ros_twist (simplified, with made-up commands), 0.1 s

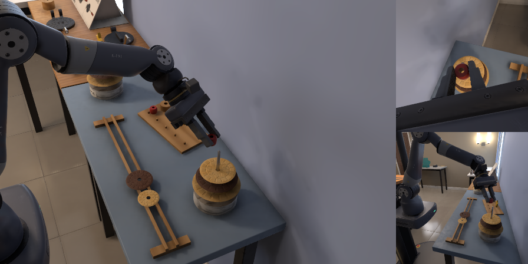R 605 -60 1096, 40 -59 -70, -83 -56 0, 26. Base. Camera 240 -704 1745, 35 68 -65, 90 -43 3

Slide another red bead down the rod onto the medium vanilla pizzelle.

twist: {linear: {x: 0.042, y: -0.059, z: -0.011}, angular: {x: 0.00, y: 0.00, z: 0.00}}
gripper: {position: 0.020}
cmd_vel: {linear: {x: 0.000, y: 0.000}, angular: {z: 0.00}}
